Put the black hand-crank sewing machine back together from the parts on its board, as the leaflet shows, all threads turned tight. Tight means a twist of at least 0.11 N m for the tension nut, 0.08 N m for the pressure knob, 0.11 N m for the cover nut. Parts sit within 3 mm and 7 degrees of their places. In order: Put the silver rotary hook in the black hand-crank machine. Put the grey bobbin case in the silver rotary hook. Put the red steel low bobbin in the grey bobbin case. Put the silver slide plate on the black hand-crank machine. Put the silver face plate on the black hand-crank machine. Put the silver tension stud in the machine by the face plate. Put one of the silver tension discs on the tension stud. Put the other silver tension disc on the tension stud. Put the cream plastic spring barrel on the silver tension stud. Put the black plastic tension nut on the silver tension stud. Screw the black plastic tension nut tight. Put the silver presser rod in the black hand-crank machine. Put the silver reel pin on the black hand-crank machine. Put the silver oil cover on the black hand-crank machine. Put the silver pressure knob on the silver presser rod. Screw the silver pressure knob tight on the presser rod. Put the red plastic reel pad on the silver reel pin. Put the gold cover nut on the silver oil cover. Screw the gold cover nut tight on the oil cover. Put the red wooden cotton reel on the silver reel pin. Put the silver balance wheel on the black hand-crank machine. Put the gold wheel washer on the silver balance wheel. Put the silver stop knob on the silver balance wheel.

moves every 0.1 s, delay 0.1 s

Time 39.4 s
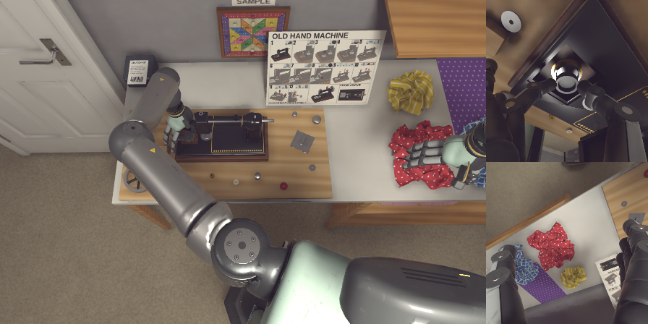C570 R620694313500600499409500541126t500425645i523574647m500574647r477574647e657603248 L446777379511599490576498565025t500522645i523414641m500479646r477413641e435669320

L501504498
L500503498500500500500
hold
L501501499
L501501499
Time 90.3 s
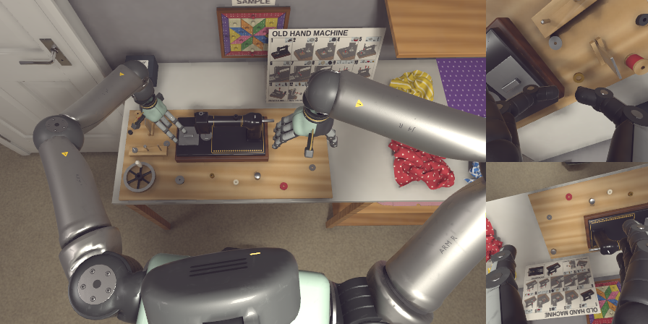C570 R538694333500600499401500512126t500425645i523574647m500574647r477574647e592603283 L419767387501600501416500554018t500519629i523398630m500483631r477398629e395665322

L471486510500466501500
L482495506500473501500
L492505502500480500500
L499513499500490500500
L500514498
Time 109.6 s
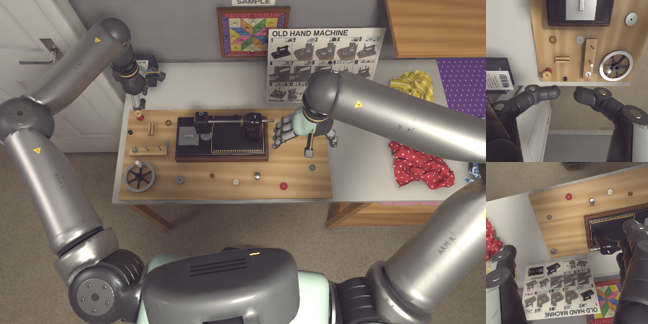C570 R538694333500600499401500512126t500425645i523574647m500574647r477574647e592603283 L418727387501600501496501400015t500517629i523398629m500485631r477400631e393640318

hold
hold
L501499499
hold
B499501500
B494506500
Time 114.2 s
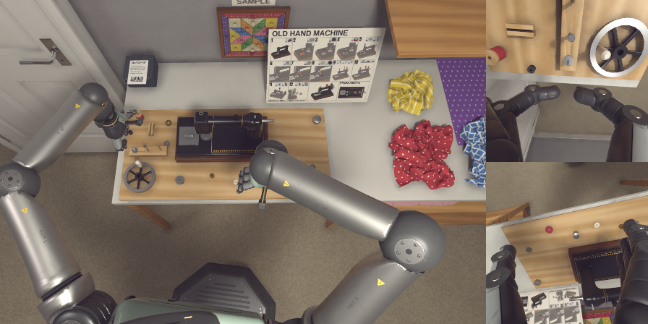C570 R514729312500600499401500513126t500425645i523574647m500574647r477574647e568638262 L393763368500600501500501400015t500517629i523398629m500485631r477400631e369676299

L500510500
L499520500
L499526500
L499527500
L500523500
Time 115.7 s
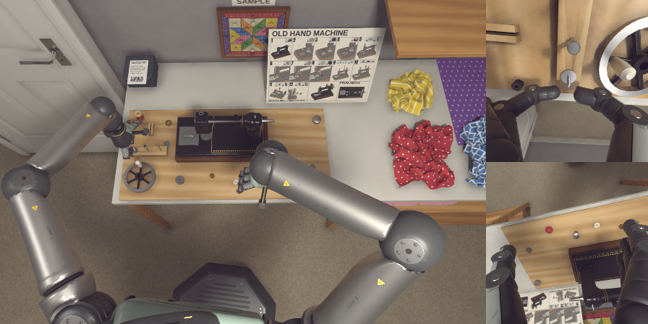C570 R514729312500600499401500513126t500425645i523574647m500574647r477574647e568639262 L392782368500600501501501400015t500517629i523398629m500485631r477400631e369686301

L501511499
L501506499
hold
hold
hold
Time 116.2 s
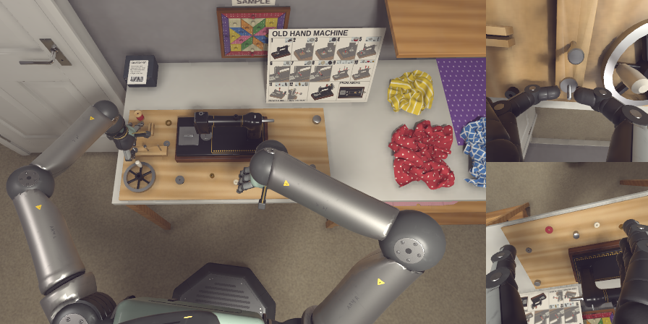C570 R514729312500600499401500513126t500425645i523574647m500574647r477574647e568639262 L392787368500600501501501400015t500517629i523398629m500485631r477400631e369689301

Lt500497500m500504500r500497498
L500499498t500496500m500505500
Lt500496500m500505500
Lt500496500m500505500
Lt500496500m500505500
Lm500505500
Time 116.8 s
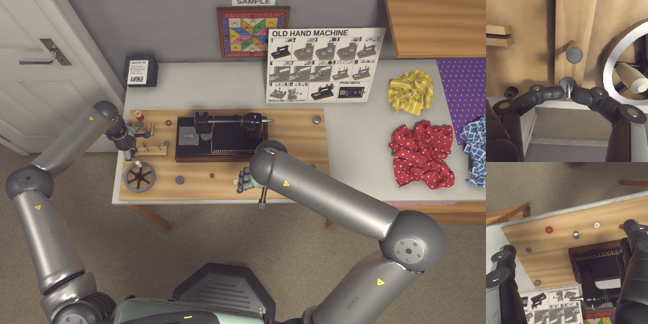C570 R514729312500600499401500513126t500425645i523574647m500574647r477574647e568639262 L392787368500600501501501400006t500513629i523398629m500490631r477398629e369689301

Lt500499500m500505500
Lt500499498i500501501m500504497r500501501
Lt500497497i500504504m500507494r500506505
Lt500494496i500506505m500509493
Lt500495497i500506505r500506505
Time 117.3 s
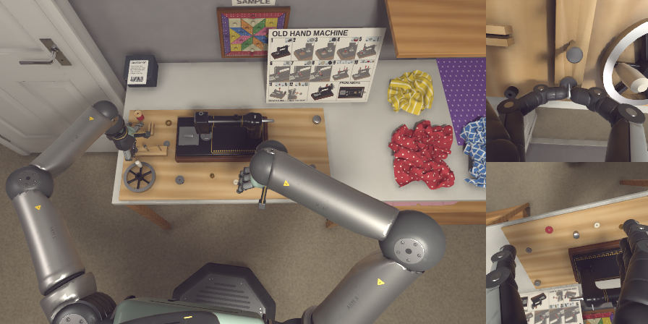C570 R514729312500600499401500513126t500425645i523574647m500574647r477574647e568639262 L392787368500600501501501400000t500512629i523399630m500494630r477399630e369689301

Lt500494497i500506505r500506505
Li500507505m500509495r500506505
Lr500507505
Li500506504r500506504
Li500507504r500503502
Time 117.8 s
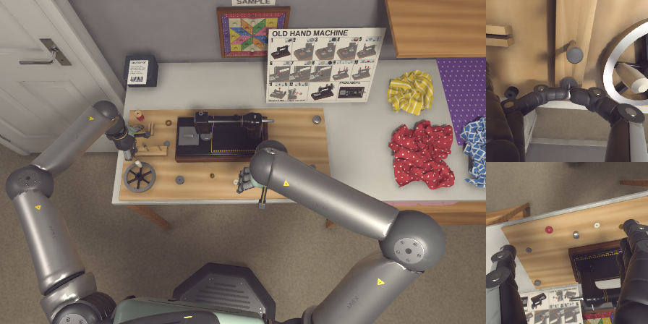C570 R514729312500600499401500513126t500425645i523574647m500574647r477574647e568639262 L392787368500600501501501400000t500511628i523409638m500494630r477408638e369689301

Li500507504r500504502
hold
Li500505503r500504502
Li500504502r500504502
Lr500505502
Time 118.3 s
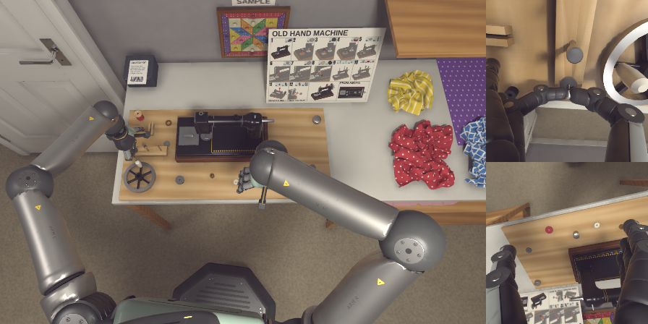C570 R514729312500600499401500513126t500425645i523574647m500574647r477574647e568639262 L392787368500600501501501400000t500511628i523417643m500494630r477415642e369689301

hold
Li500502500r500504502
L501495498
L501488498i500502501r500503501e505492502
L500481499
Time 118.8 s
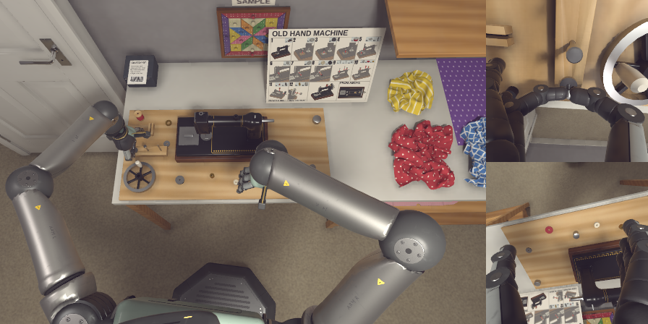C570 R514729313500600499401500513126t500425645i523574647m500574647r477574647e568639262 L392787367500600501501501400000t500511628i523422645m500494630r477420644e369689301

L501474499
L501476498502506500500
L502482498505516501500
L501488498508524502500
L502489497510530503500
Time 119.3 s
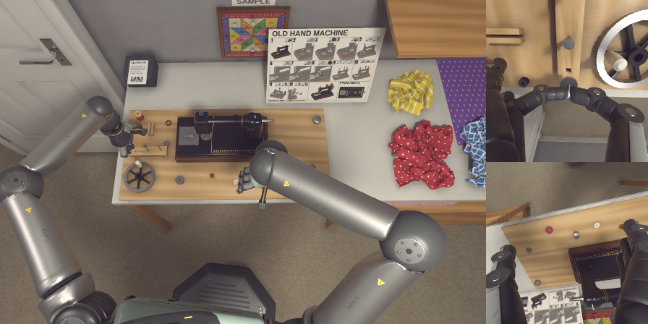C570 R514729312500600499401500513126t500425645i523574647m500574647r477574647e568639262 L393776367500600505490504401000t500511628i523422645m500494630r477423645e366682298

L503489496510532505500e486489487
L505489496511533507500e487489487
L506489496511532508500e486497488
L506490496510531509500e485503488
L506491496510531510500
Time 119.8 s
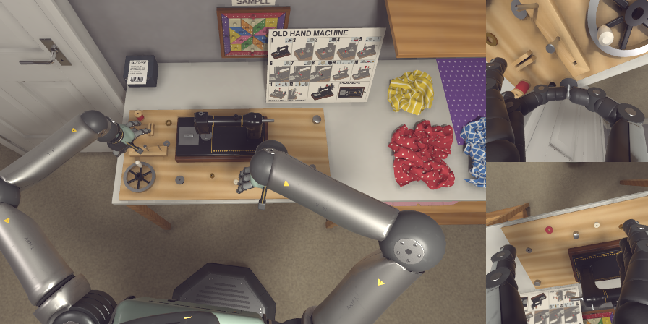C570 R514729312500600499401500513126t500425645i523574647m500574647r477574647e568639262 L394771366498597525435517426000t500511628i523422645m500494630r477423645e357678290

L506491496510531511500e487505489
L507490497510531513500e488506490
L507491496510531514500e491502491
L508491496510530515500e493498492
L508491496511530516500e493499492
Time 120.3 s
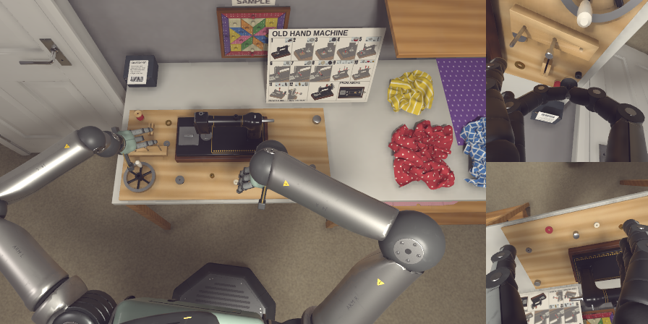C570 R514729312500600499401500513126t500425645i523574647m500574647r477574647e568639262 L397767365497590544403508477000t500511628i523422645m500494630r477423645e350679284

L509492497511529517500e493504493
L509492497510528518500e492509493
L509492498510528519500e493508494
L509492498511527520500e495503495
L511492498511526521500e495506495
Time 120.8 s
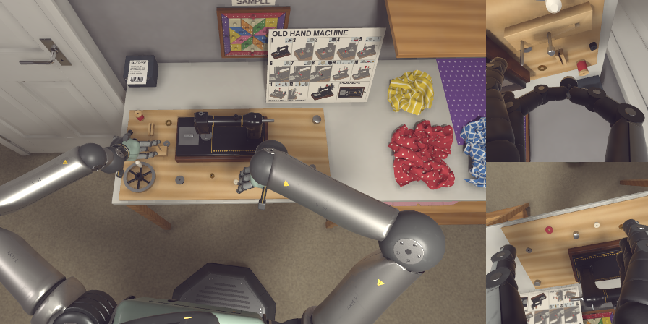C570 R514729312500600499401500513126t500425645i523574647m500574647r477574647e568639262 L402762365498577564410471533000t500511628i523422645m500494630r477423645e344682279

L512491499511525522500e495511496
L513491501512525523500e496509497
L514491502512524523500e499502500
L515491502512522524500e500505502
L518491503512520526500e503510505
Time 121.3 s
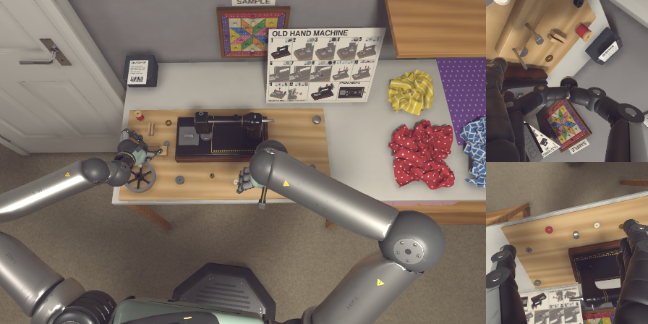C570 R514729312500600499401500513126t500425645i523574647m500574647r477574647e568639262 L408758366501563577447435554000t500511628i523422645m500494630r477423645e343684277

L521493502512519527500e507506510
L524493502513517527500e514495517
L527495500513516529500e521490523
L531497498512514530500e530488528
L533500496511512530500
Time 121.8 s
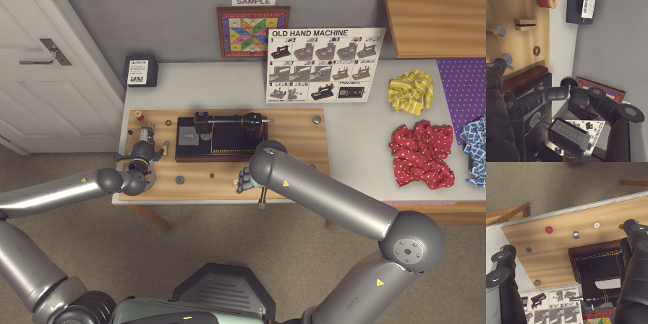C570 R514729312500600499401501513126t500425645i523574647m500574647r477574647e568639262 L421754367501543590512410542000t500511628i523422645m500494630r477423645e352683287

L536502493511511531500
L537504491511510532500
L538505489511508533500
L538507487510507533500
L536508487510506533500
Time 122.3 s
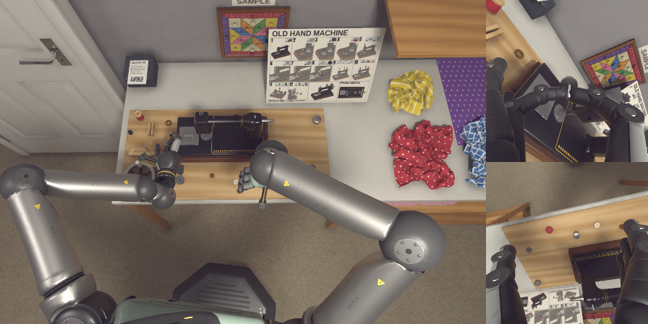C570 R514729312500600499401500513126t500425645i523574647m500574647r477574647e568639262 L439756364499525597564426520000t500511628i523422645m500494630r477423645e371685302

L537508488510505534500
L537508489510504534500e542532514
L534509492509503533500e542525511
L527507498509502530500
L517505504507501523500
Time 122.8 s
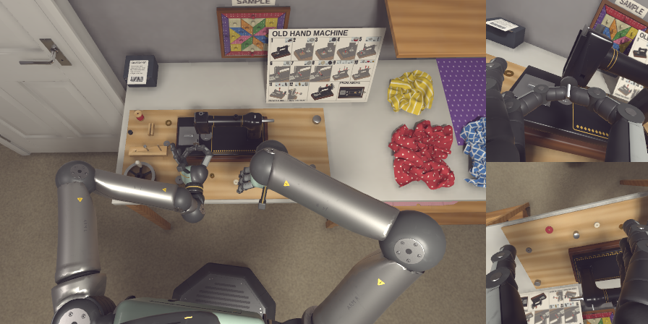C570 R514729312500600499401500513126t500425645i523574647m500574647r477574647e568639262 L458760359497506600597476504000t500511628i523422645m500494630r477423645e391704310

L508502511504501514500
L501500512
L499498506500500501500
L499499500
hold
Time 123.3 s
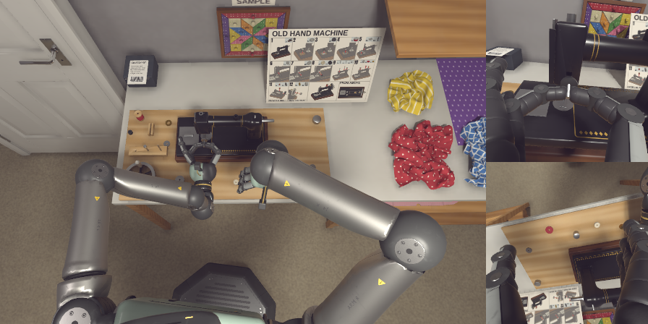C570 R514729312500600499401500513126t500425645i523574647m500574647r477574647e568639262 L463762363498498600600499502000t500511628i523422645m500494630r477423645e400705311

hold
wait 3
L499500499
hold
hold
hold
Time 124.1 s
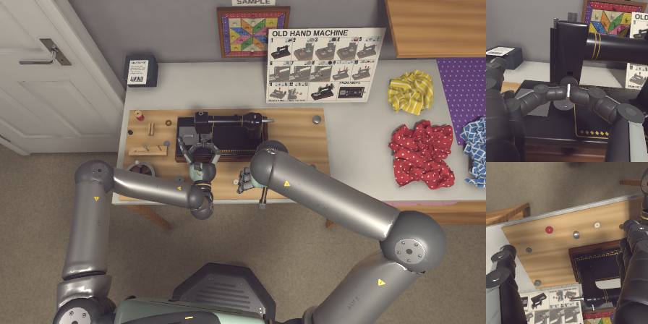C570 R514729312500600499401500513126t500425645i523574647m500574647r477574647e568639262 L462762363498499600600499502000t500511628i523422645m500494630r477423645e400705311

L500499500501499500500
L501500502502498501500
L501500503503497501500
L501500504503497501500
L501500505503498500500
L501499504
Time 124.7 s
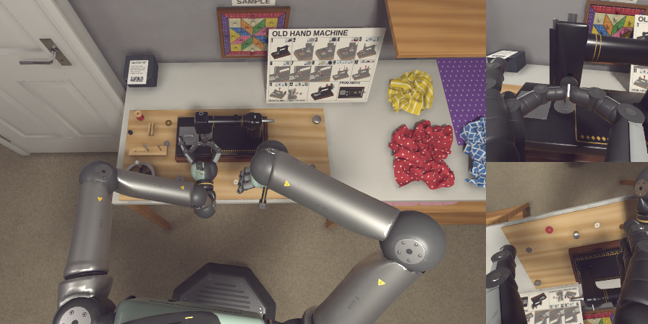C570 R514729312500600499401500513126t500425645i523574647m500574647r477574647e568639262 L463762365494495600600501506000t500511628i523422645m500494630r477423645e402708311

L500499503
L499499501
L499499501
L499499501
L500499502
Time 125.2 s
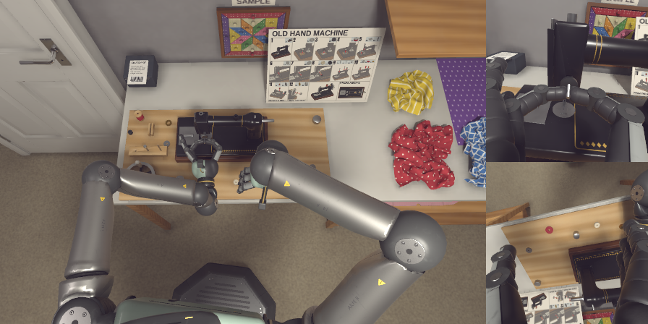C570 R514729312500600499401500513126t500425645i523574647m500574647r477574647e568639262 L463762367493494600600500507000t500511628i523422645m500494630r477423645e403708312

L500499502
L499499502
L499499503
L500499504
L500499505
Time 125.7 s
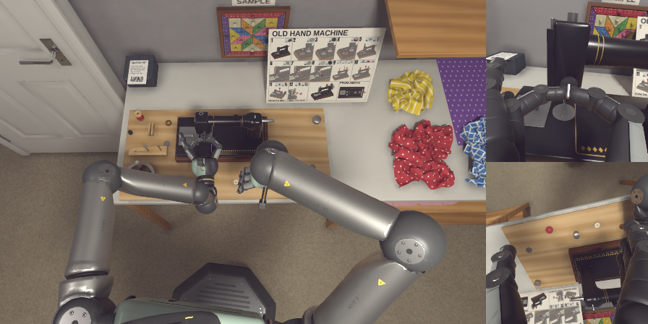C570 R514729312500600499401500513126t500425645i523574647m500574647r477574647e568639262 L463762369493494600600500507000t500511628i523422645m500494630r477423645e404707312

L500499504
L500499502
L500499501
L500499501
L499499502
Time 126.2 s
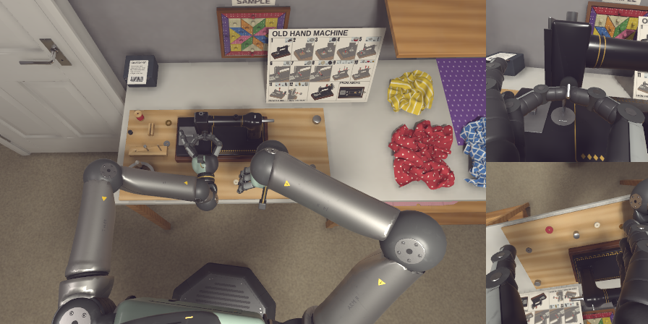C570 R514729312500600499401500513126t500425645i523574647m500574647r477574647e568639262 L463762371493494600600500507000t500511628i523422645m500494630r477423645e405706312

L499499502
L500499499
L499499499
hold
hold
